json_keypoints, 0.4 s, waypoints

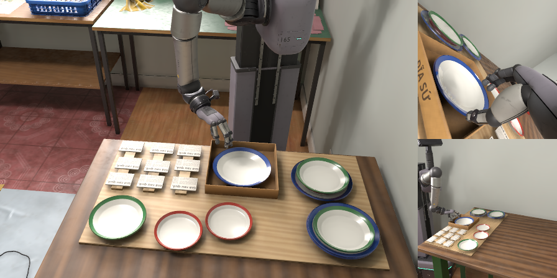R 357 -262 77, 42 19 -89, 81 36 46, 49, tips 12 9 105, 20 70 106, 5 70 106, -8 35 53. Base. Camera 1228 -450 796, -77 13 -62, 16 99 1
{"arm": {"points": [307.0, -285.2, 183.3, 328.9, -274.6, 60.9, 384.8, -250.0, 92.3], "thumb": [12.4, 8.6, 104.8], "index": [19.9, 69.8, 105.9], "middle": [4.9, 69.8, 105.8], "ring": [-8.2, 34.5, 52.8]}, "base": [0.0, 0.0, 0.000]}

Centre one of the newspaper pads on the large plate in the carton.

{"arm": {"points": [399.9, -325.8, 200.9, 384.9, -325.9, 75.4, 462.6, -324.0, 91.2], "thumb": [12.3, 3.1, 104.5], "index": [19.9, 74.9, 105.6], "middle": [5.1, 75.9, 105.5], "ring": [-8.2, 34.0, 55.2]}}
